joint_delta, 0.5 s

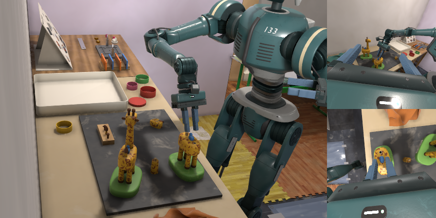R joints 74 19 -83 95 -104 68 -3, 457 63 185, 10 42 -90, 98 -21 1, 23. L joints -16 33 57 134 -56 79 -44, 299 296 403, 56 -83 -7, -83 -54 -13, 110. Torso joints 462. Base. Camera 1291 849 845, -59 -66 -46, -78 63 9

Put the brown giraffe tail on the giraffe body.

R489647512601488510556500 B500500500
